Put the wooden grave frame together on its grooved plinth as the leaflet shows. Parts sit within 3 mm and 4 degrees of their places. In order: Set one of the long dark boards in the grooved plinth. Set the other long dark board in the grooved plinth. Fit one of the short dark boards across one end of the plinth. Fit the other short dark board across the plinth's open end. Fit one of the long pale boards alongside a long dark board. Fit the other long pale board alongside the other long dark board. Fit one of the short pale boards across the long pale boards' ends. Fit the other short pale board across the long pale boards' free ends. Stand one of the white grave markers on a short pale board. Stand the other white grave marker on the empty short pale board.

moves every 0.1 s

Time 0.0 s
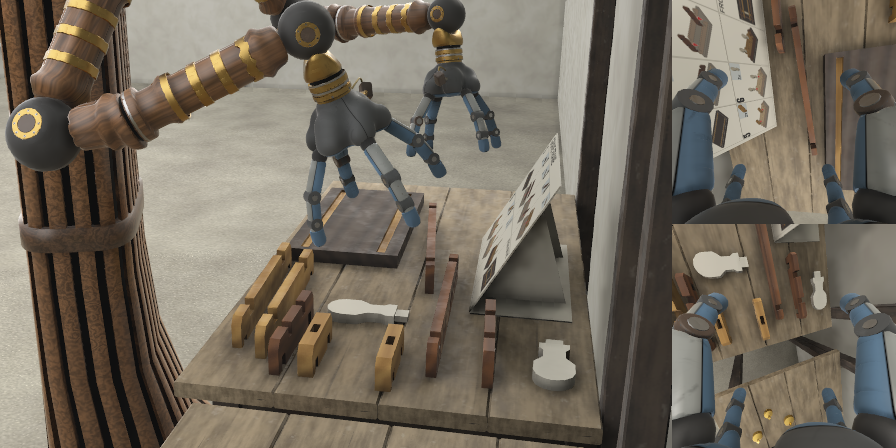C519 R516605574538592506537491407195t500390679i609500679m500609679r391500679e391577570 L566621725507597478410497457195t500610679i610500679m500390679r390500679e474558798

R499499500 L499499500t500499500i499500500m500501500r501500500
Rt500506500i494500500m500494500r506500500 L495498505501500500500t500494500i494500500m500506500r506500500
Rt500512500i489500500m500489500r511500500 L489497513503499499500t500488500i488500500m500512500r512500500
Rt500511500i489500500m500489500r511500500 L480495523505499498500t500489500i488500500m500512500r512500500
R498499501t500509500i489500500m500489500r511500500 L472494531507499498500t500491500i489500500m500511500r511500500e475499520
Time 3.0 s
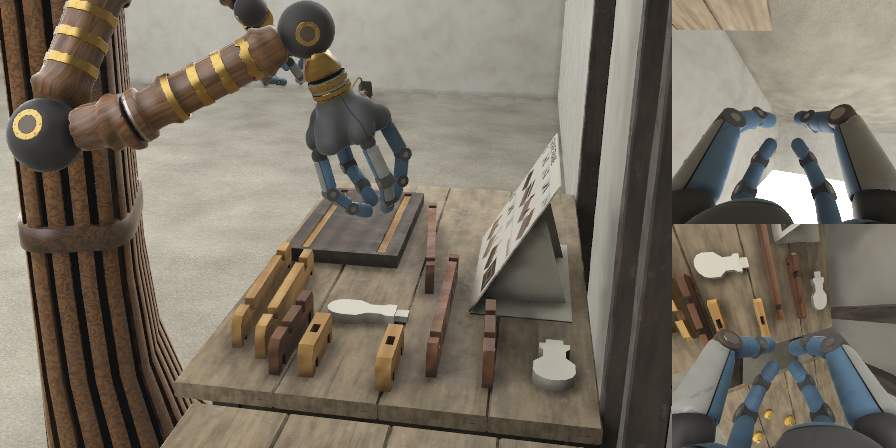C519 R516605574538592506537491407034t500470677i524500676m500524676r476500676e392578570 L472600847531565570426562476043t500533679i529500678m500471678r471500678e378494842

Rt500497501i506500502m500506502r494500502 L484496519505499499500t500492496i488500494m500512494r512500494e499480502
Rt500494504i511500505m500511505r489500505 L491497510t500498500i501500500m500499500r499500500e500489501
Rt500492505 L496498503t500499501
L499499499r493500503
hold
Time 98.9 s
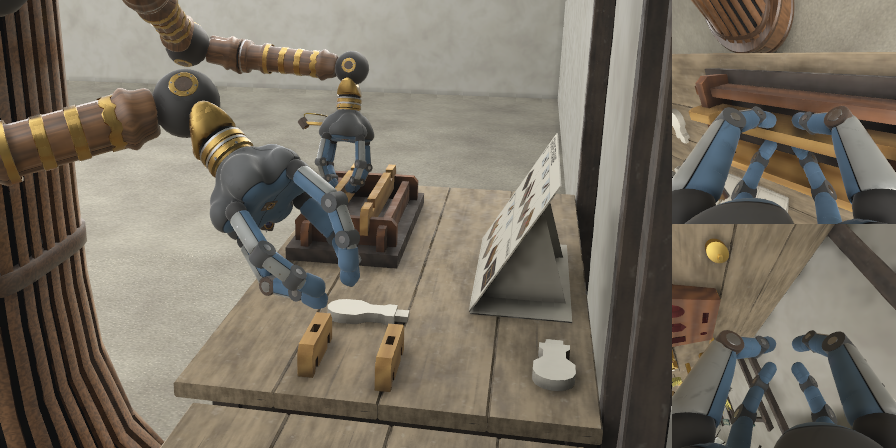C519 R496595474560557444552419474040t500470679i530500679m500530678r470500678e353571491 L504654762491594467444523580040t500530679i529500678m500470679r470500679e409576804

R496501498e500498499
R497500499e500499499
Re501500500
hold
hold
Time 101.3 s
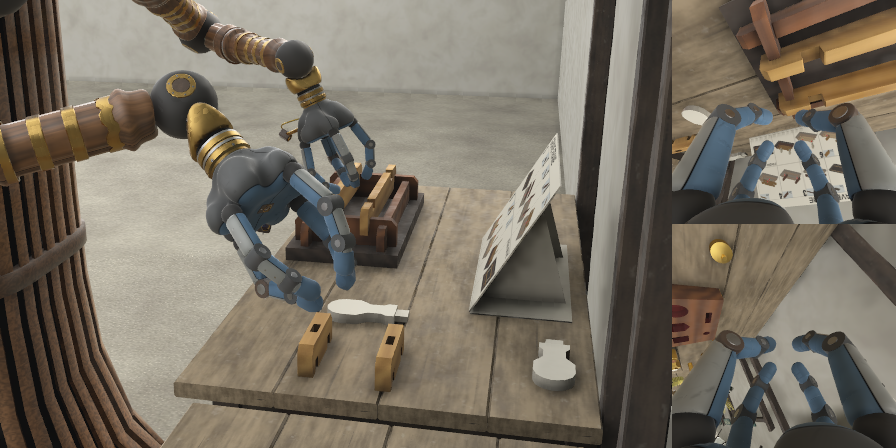C519 R495595473560558444553419473040t500470679i530500679m500530678r470500678e353571490 L508636709544588484484526595052t500536679i536500679m500464679r464500679e416568807

L497501454502509484500e515516489
L497502453502509484500
L496503451503510484500
L496503450504511486500
L496503448504511488500
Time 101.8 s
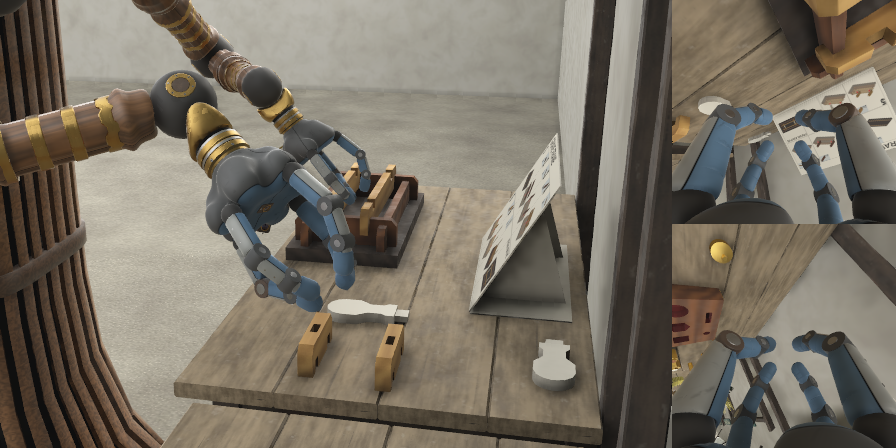C519 R495595473560558444553419473040t500470679i530500679m500530678r470500678e353571490 L506637682563574477510521597052t500536679i536500679m500464679r464500679e425582797

L496503447505512491500e529528471
L495503447506514494500
L493503448506514498500
L492502448507515501500
L492502451508515505500e548509462
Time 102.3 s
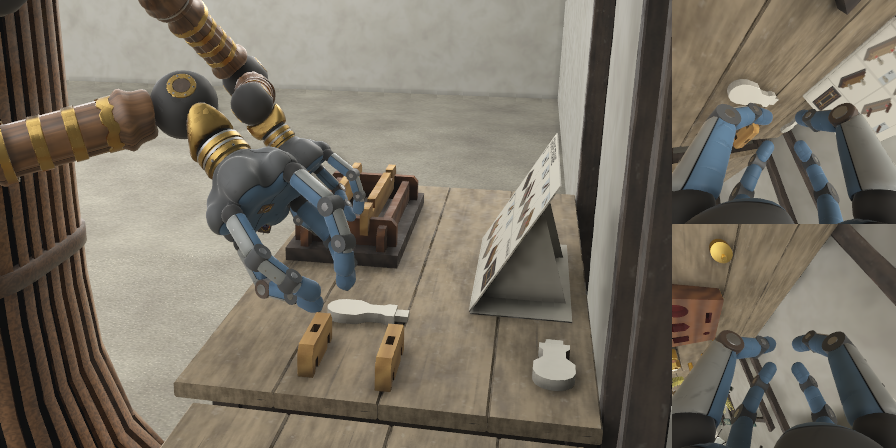C519 R495595473560558444553419473040t500470679i530500679m500530678r470500678e353571490 L502639652560574469537508593052t500536679i536500679m500464679r464500679e446593779

L493502455508514508500
L493502459508513509500
L492501462508513510500
L492501464509512511500
L493501464509512511500
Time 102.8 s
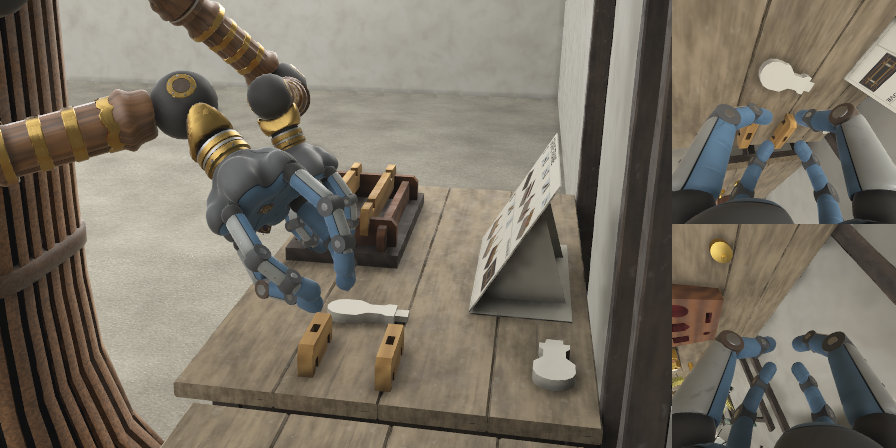C519 R495595473560558444553419473040t500470679i530500679m500530678r470500678e353571490 L497641631540587471556502583052t500536679i536500679m500464679r464500679e470594755

L493502464509512511500
L493504464509512510500
L493506463509512510500
L494509463509512510500
L495515463509512510500
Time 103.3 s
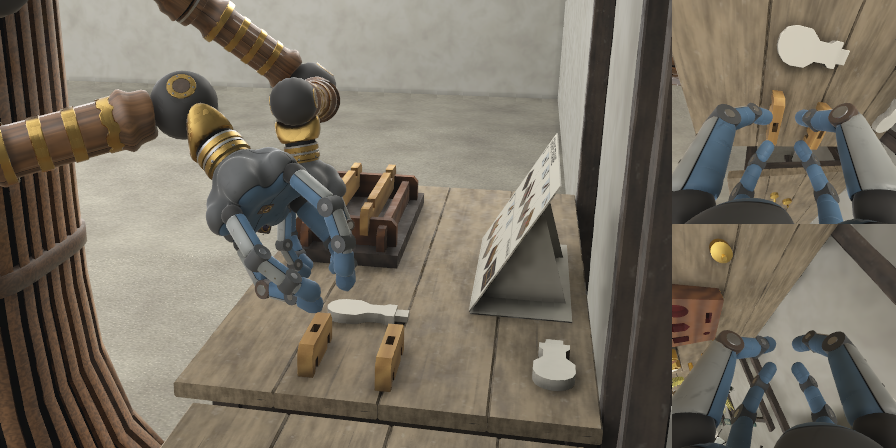C519 R495596473560558444553419473040t500470679i530500679m500530678r470500678e353571490 L492645608513598484575500566052t500536679i536500679m500464679r464500679e486589726

L495520464510511509500
L496526467510510508500
L498529471509509506500
L499525482506506503500
L499518494502503501500
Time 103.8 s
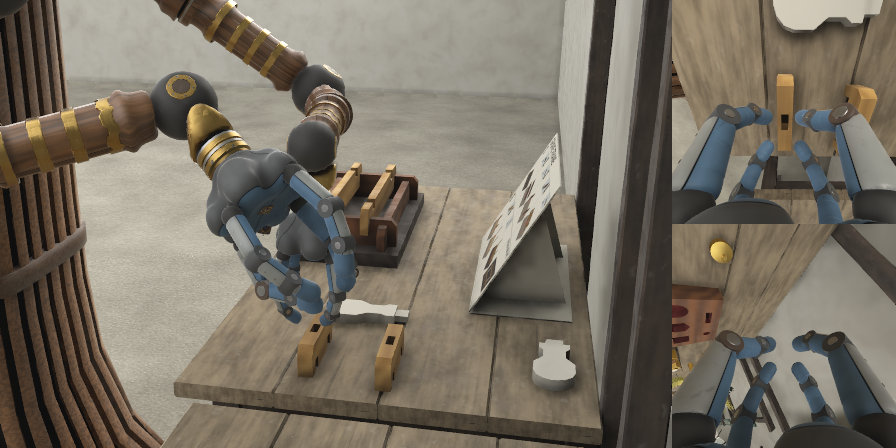C519 R495596473560558444553419473040t500470679i530500679m500530678r470500678e353571490 L490658594500600501584500554052t500536679i536500679m500464679r464500679e490585698

L499509500
L500502502
hold
hold
hold
